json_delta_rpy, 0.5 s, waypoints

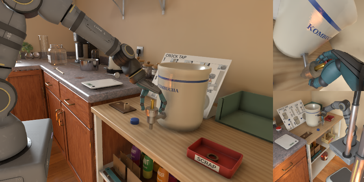R 529 18 961, 1 -1 -100, 84 -55 1, 50, tips 8 8 104, 21 71 105, 6 71 106. Base. Camera 257 -519 1203, 35 89 -28, 93 -35 3

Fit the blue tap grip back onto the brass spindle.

{"arm": {"position": {"x": -11.1, "y": 36.5, "z": 64.6}, "rotation": {"roll": 0.1, "pitch": 0.6, "yaw": 0.5}, "grip": 0.61, "thumb": {"thumb_x": 4.0, "thumb_y": 1.0, "thumb_z": 0.0}, "index": {"index_x": -1.1, "index_y": 0.1, "index_z": 0.0}, "middle": {"middle_x": -0.3, "middle_y": -0.9, "middle_z": 0.0}}, "base": {"forward": 0.0, "left": 0.1, "turn_left": 0.0}}
